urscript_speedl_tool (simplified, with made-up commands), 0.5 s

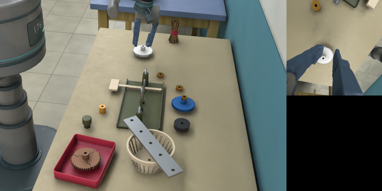R 14 692 1248, -11 99 -1, -99 -11 -4, 32. Camera 771, 3 60 80, 100 -5 0

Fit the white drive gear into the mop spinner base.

speedl(in_tool([-0.061, -0.019, 0.013, 0.00, 0.00, 0.02]), a=5)
rq_move(163)
